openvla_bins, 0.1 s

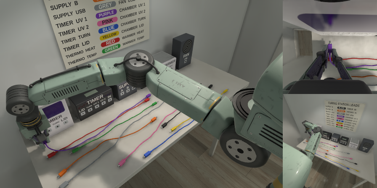R -376 180 733, -10 66 74, 77 -43 48, 11. Base. Camera 647, -3 -77 -63

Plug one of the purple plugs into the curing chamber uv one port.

128 128 128 128 128 129 0 128 128 128
